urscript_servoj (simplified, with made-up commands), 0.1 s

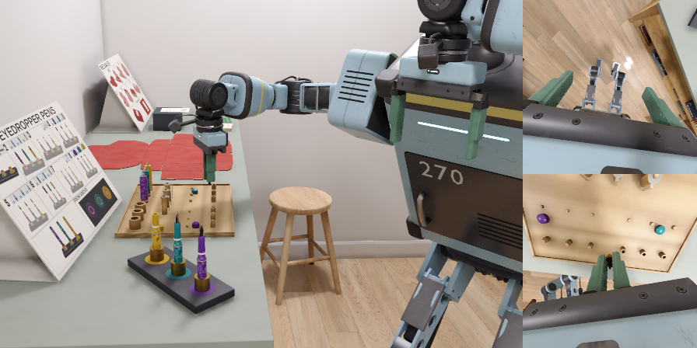R joints -37 66 72 116 83 -98 22, 276 -583 91, 0 0 -100, -33 -94 0, 10. L joints 149 21 -82 108 -57 98 -89, 363 41 326, 0 0 -100, 0 -100 0, 110. Torso joints 382. Base. Camera 1083 392 526, -68 -66 -32, -71 71 2
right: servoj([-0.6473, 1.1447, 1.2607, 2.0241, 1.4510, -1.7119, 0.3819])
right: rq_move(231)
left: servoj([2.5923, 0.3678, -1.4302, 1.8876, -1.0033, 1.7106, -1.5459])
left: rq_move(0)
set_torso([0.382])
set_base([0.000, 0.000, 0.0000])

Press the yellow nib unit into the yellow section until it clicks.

right: servoj([-0.6079, 1.3022, 1.2301, 2.0073, 1.5093, -1.7152, 0.5208])
right: rq_move(254)
set_base([0.000, 0.000, -0.0002])
